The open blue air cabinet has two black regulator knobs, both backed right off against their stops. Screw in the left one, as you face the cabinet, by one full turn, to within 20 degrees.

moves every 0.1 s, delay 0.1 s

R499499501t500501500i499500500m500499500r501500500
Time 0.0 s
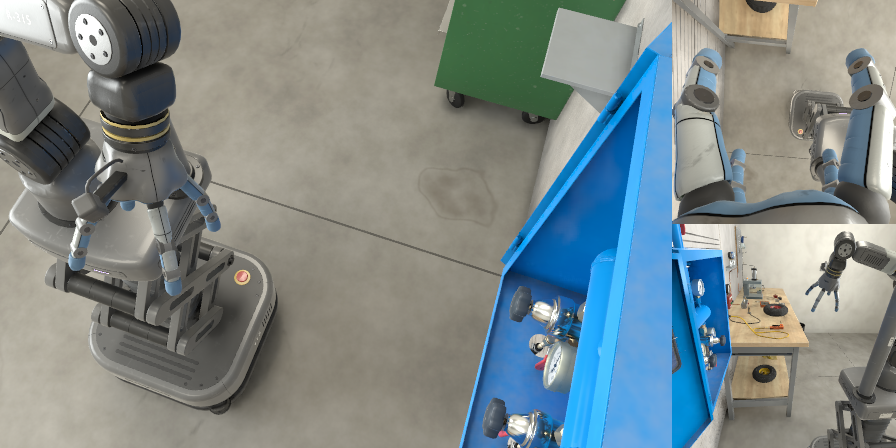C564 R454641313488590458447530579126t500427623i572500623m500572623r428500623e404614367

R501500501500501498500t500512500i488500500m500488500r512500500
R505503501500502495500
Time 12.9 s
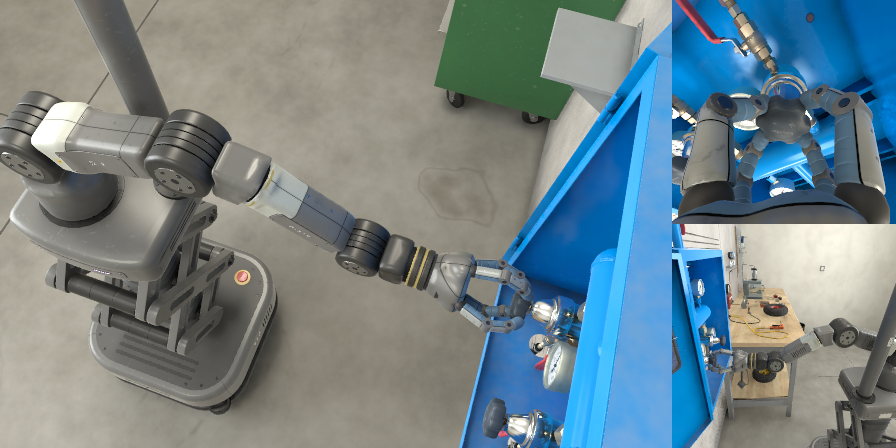C564 R568691313594500465499400498032t500477622i528500622m500522622r472500622e455660352

R498498501554500479500
R498498502554500479500
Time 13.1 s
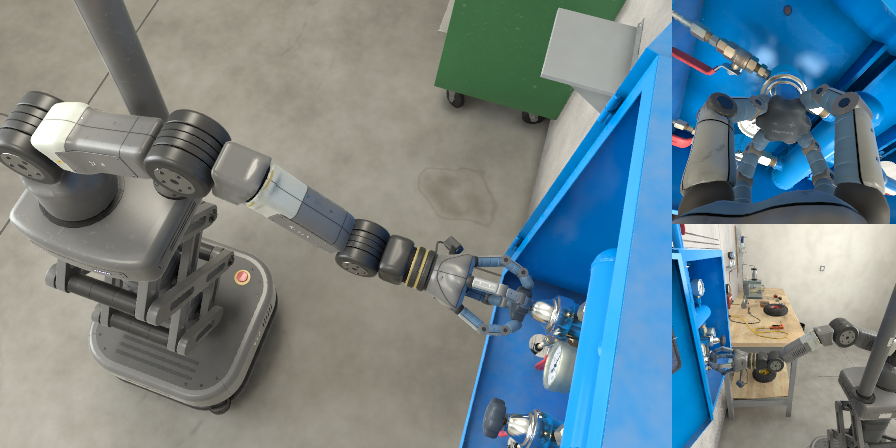C564 R568691313593500464489405470032t500477622i528500622m500522622r472500622e455660352

R498498502554500479500
R498498502554499479500
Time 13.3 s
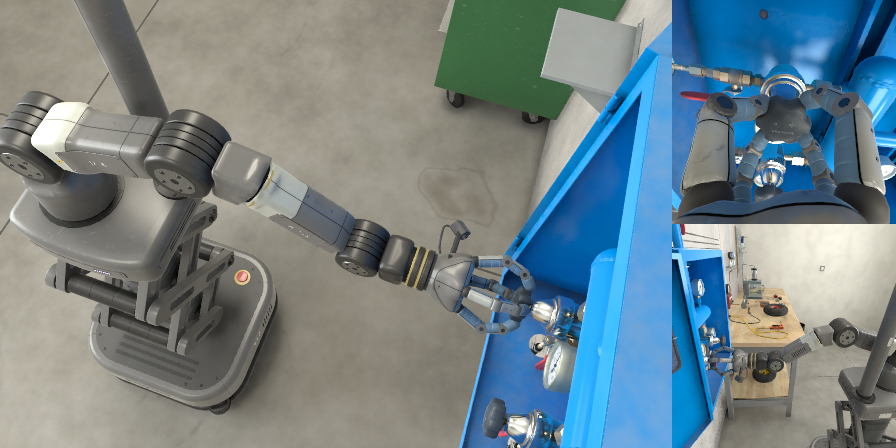C564 R568691313593500464476427436032t500477622i528500622m500523622r472500622e455660352

R498498502554499479500
R498498502554500479500
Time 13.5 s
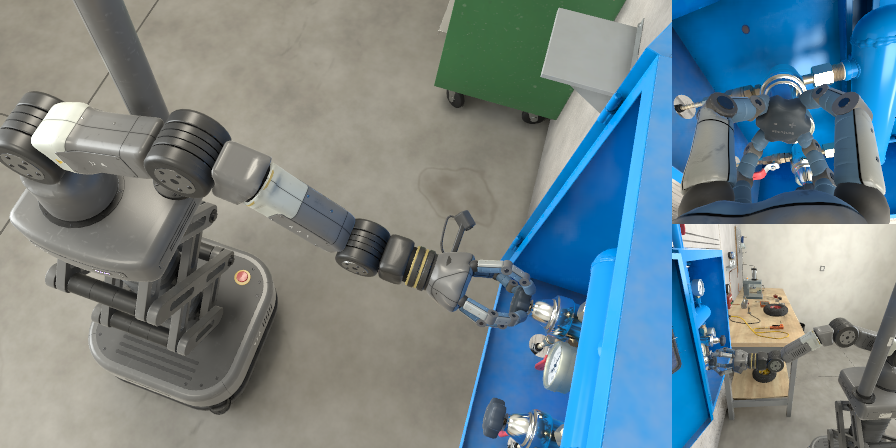C564 R568691313594500465468461414032t500477622i528500622m500523622r472500622e455660352

R498498502553500479500
R498498502553500479500
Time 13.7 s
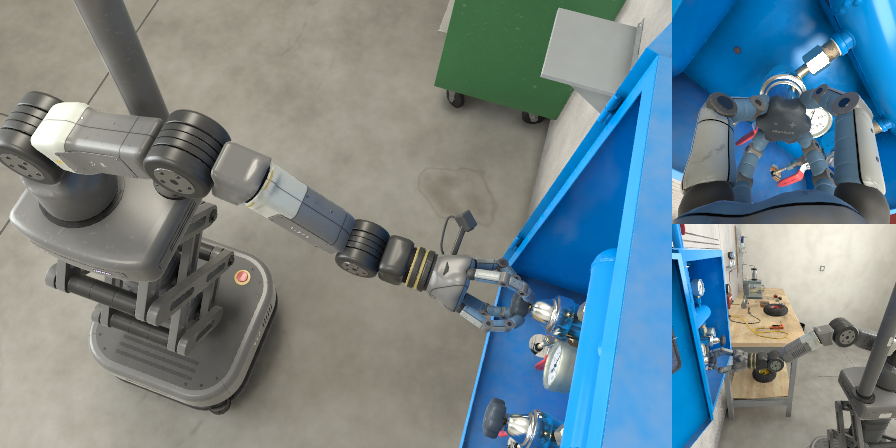C564 R568691313594500465465512407032t500477622i528500622m500523622r472500621e455660352

R498498502552500480500
R498498502549500481500
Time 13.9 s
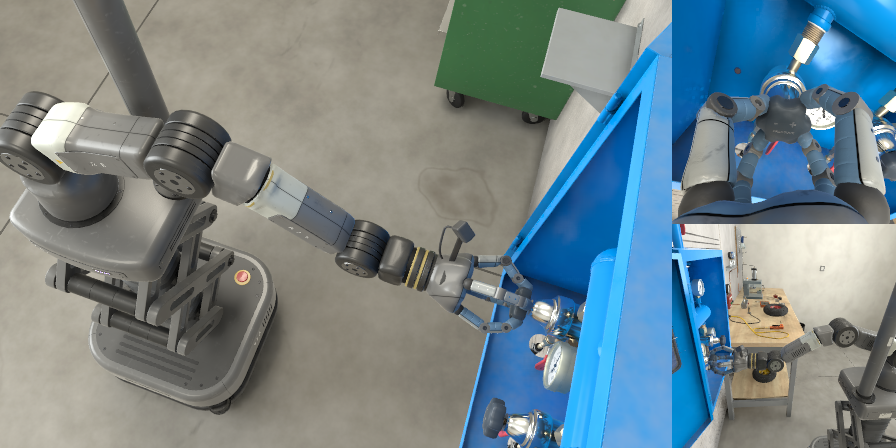C564 R568691313594500465470551419032t500477622i528500622m500523622r473500621e455660352

R498498502535501486500
R498498502516501493500
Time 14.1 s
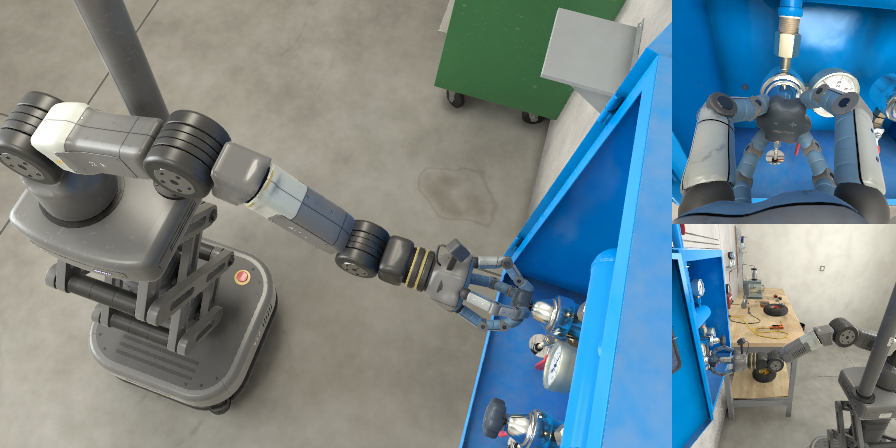C564 R568691313594500465478577440032t500477622i528500622m500523622r473500621e455660352

hold
hold
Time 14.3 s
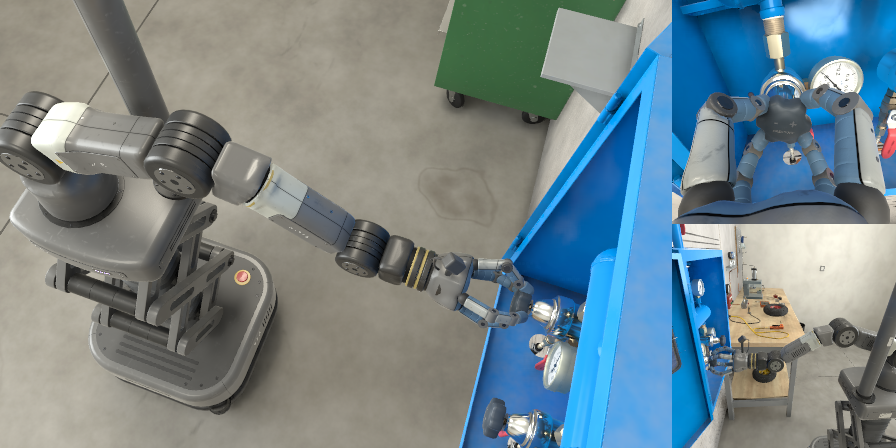C564 R568691313594500465480582446032t500477622i528500622m500523622r473500621e455660352

R497498502t500522488i467501482m500468479r532501483
R496498502t500507498i489500497m500489496r511500497
R494498503t500499500i501500500m500501500r499500500
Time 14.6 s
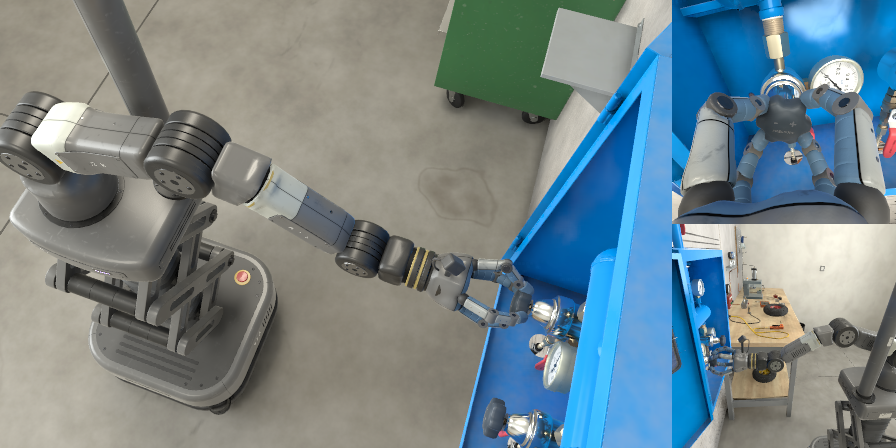C564 R568691313594500465480582446033t500477622i528500623m500523622r473500621e455660352

R492497503t500497500i503500500m500503500r497500500
R487497506t500495500i505500500m500506500r495500500
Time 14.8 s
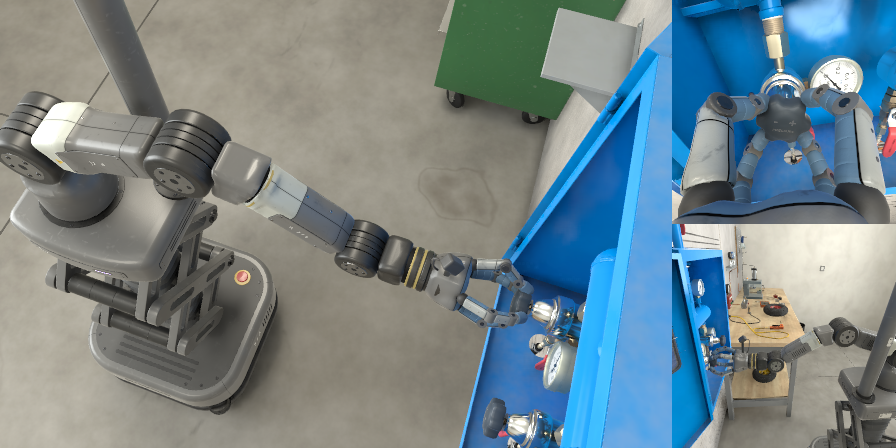C564 R567691313594500465480582447035t500475622i529500623m500524623r471500622e455659352

R480498508t500480500i518500499m500522499r481500500
R470499512t500475501i521500500m500531499r475500501
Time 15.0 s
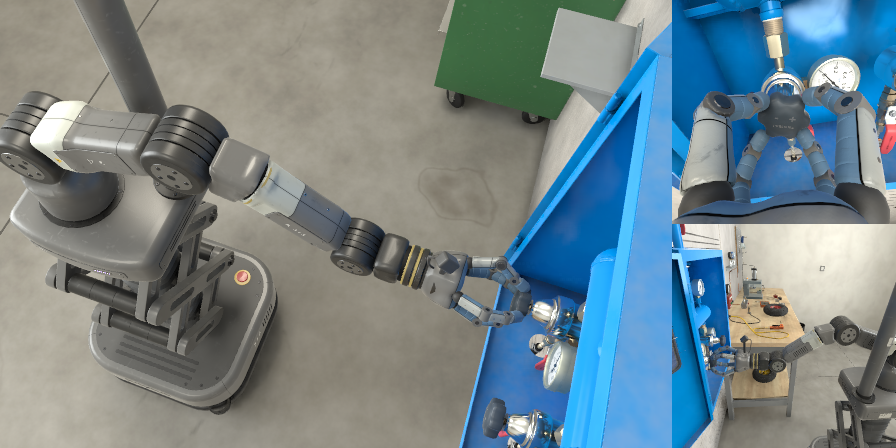C564 R564691315594499465480582447042t500472622i532500623m500528623r468500622e453654353

R461500515t500480501i516500500m500523500r483500501
R456499516t500490500m500511500
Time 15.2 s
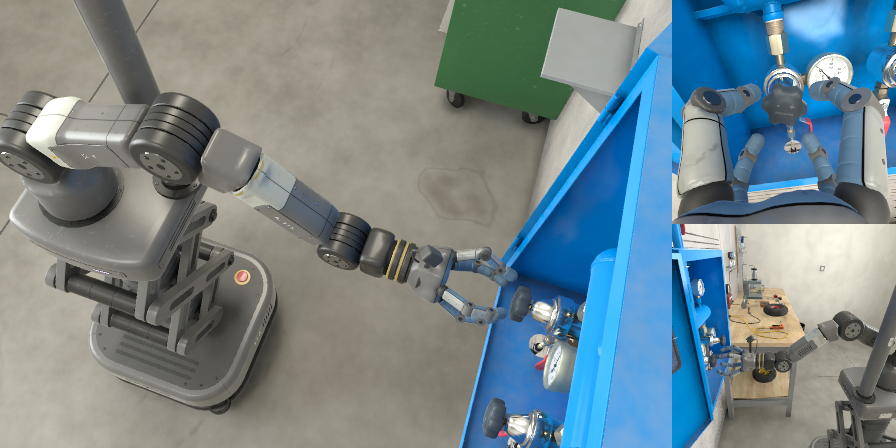C564 R557691317594499465480582447078t500455623i546500623m500546623r453500623e450648354

R457499516m500501500
R466499513
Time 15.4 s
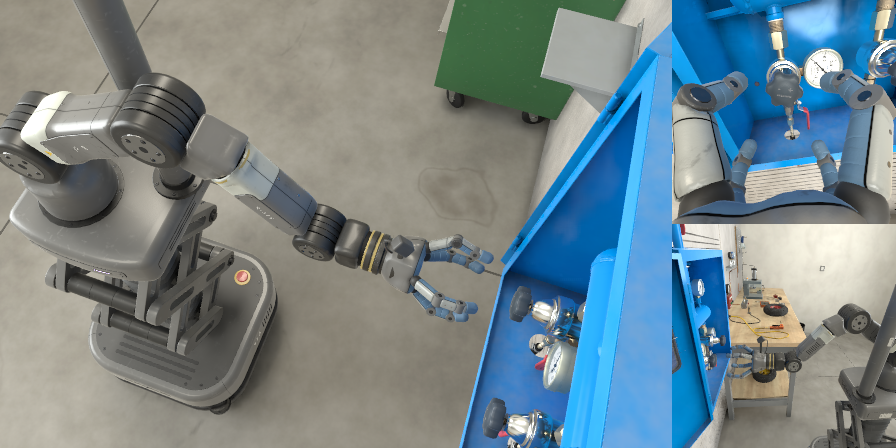C564 R547691321594499465480582447089t500450623i550500623m500552623r449500623e447641356

R477499509
R488499505
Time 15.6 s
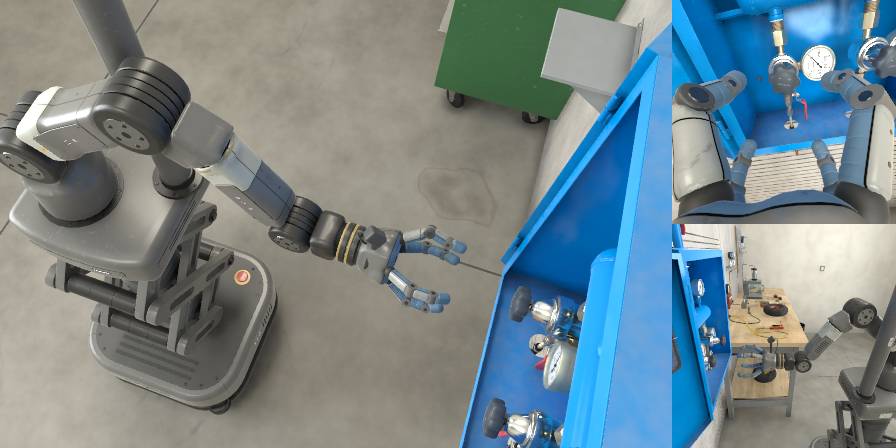C564 R541691323594499465480582447089t500449623i550500623m500552623r449500623e445639357

hold
hold
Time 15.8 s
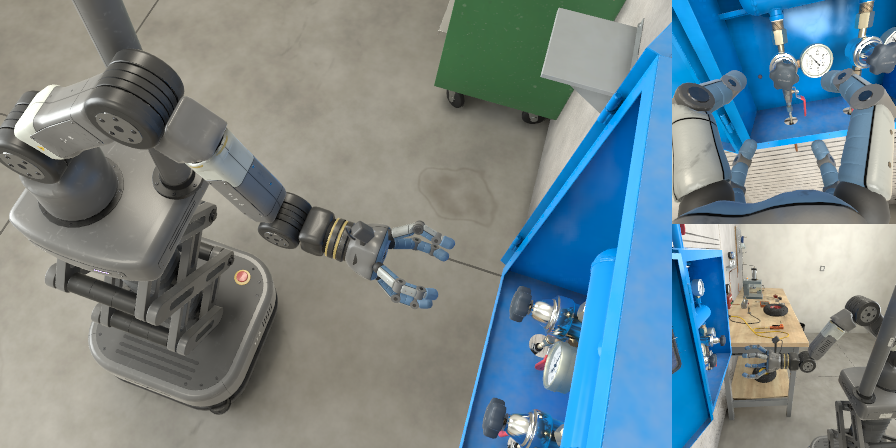C564 R539691324594500465480582447089t500449623i550500623m500551623r449500623e444638357

hold
R499499500
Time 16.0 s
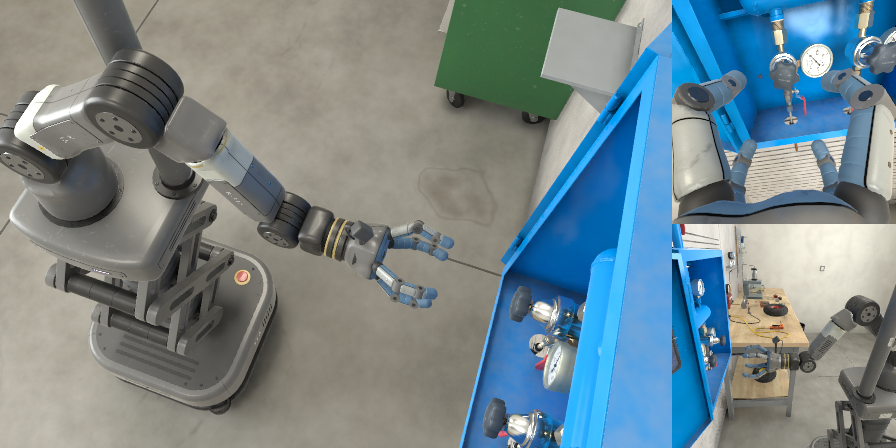C564 R539691324594499465480582447089t500449623i550500623m500551623r449500623e444638357

hold
hold
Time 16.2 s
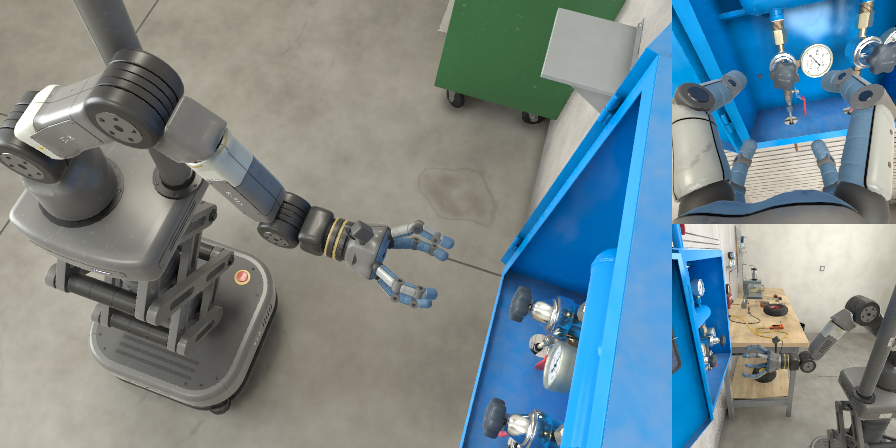C564 R539691324594500465480582447089t500449623i550500623m500551623r449500623e444638357

hold
hold
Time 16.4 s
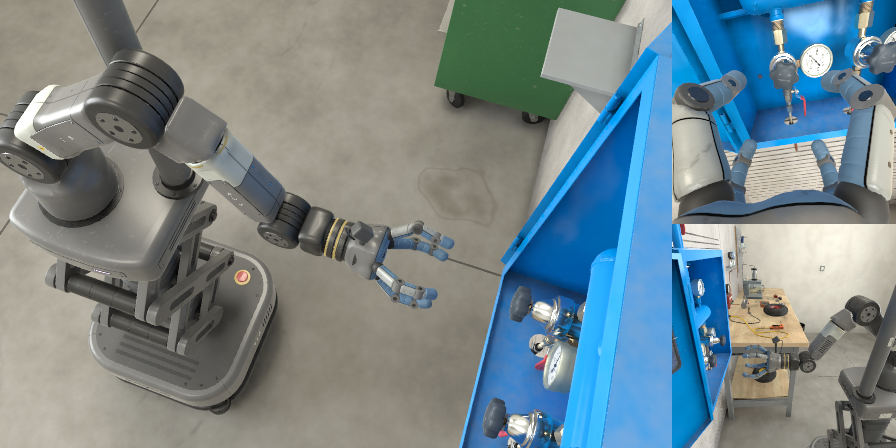C564 R539691324594499465480582447089t500449623i550500623m500551623r449500623e444638357

hold
hold
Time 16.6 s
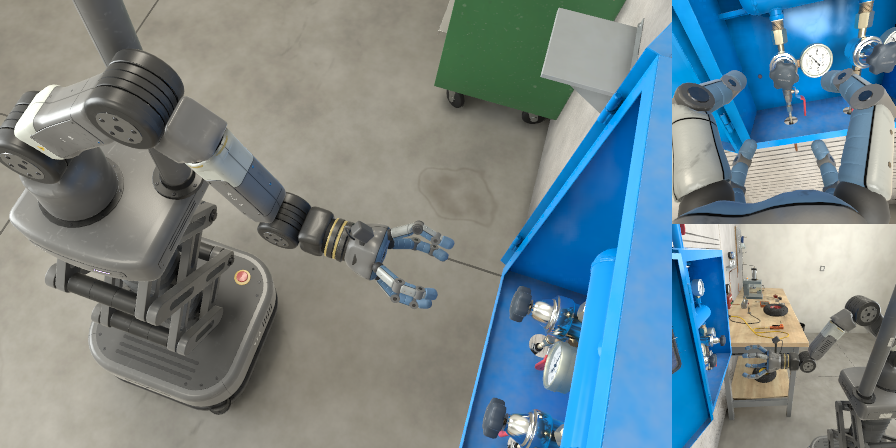C564 R539691324594499465480582447089t500449623i550500623m500551623r449500623e444638357

done
